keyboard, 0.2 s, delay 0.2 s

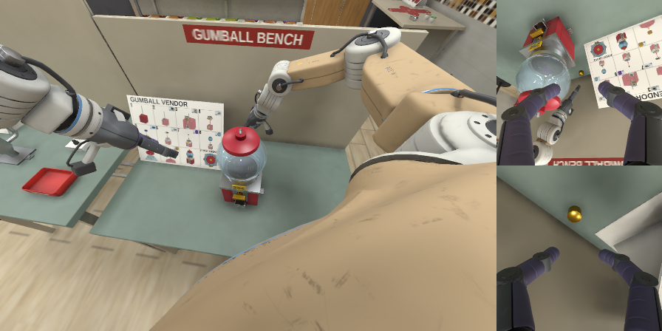R 8 513 567, -27 89 37, -82 -1 -57, 48, tips 0 -33 146, 0 32 146. L -201 291 259, 25 87 42, -87 1 50, 47, tips 0 32 146, 0 -32 147. Base. Head -37 54. Camera 663, 0 81 58, 100 0 0

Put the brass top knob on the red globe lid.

R> a1 f22 w3 e4
